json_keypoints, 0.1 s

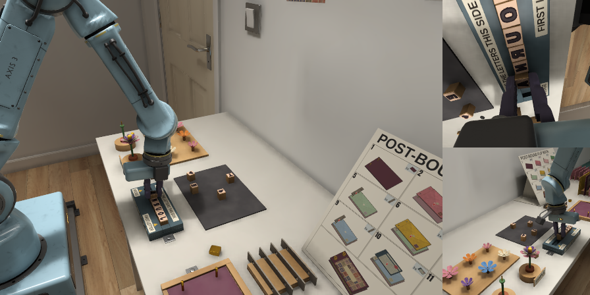R 407 28 45, -12 0 -99, -99 1 12, 17. Camera 269 -642 549, 37 78 -49, 90 -43 -1
{"arm": {"points": [421.6, 28.4, 164.0, 425.2, 28.2, 42.7, 388.5, 28.6, 47.2]}}

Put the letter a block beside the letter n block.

{"arm": {"points": [411.9, 27.8, 160.9, 421.1, 27.4, 40.2, 389.9, 27.7, 41.9]}}
